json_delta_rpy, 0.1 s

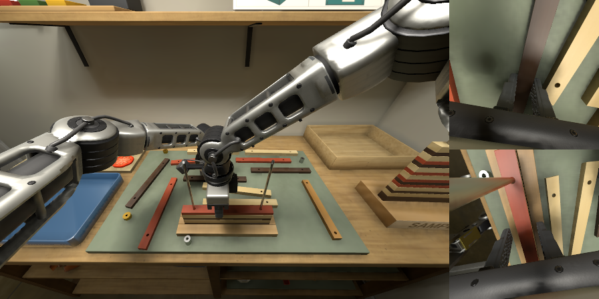R 362 15 122, 0 0 -100, 100 1 0, 40. L 544 63 32, 0 0 -100, -100 2 0, 23. Base. Head 0 38. Camera 127 0 502, 79 0 -61, 0 -100 0

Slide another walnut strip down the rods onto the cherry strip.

{"right": {"position": {"x": 0.9, "y": -0.6, "z": 19.2}, "rotation": {"roll": 0.1, "pitch": -0.1, "yaw": 3.3}}, "left": {"grip": 0.00}}
